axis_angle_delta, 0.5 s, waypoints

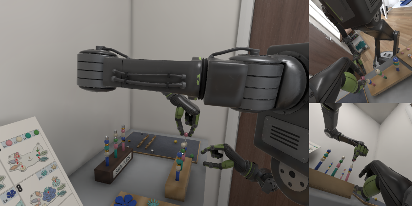R 315 137 60, 41 87 -26, 27 16 95, 15, tips 15 26 125, 15 68 125, 7 43 74, -10 40 66, -22 39 60. L 326 216 161, -1 0 -100, 51 86 0, 3, tips 15 -33 124, 16 -59 126, 6 -44 68, -10 -41 60, -22 -40 55. Base. Camera -271 478 404, 95 -23 -21, -22 -97 3

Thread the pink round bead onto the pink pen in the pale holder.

right position: 0.0 0.0 0.0; gripper: 1.5; thumb: 0.0 0.0 0.0; index: 0.0 0.1 0.1; ring: 0.0 0.0 0.0; little: 0.0 0.0 0.0
left position: 0.0 0.0 -1.5; gripper: 0.0; thumb: 0.1 -0.6 -0.2; index: 0.1 0.6 -0.2; middle: 0.0 0.0 0.0; ring: 0.0 0.0 -0.1; little: 0.0 0.0 0.0
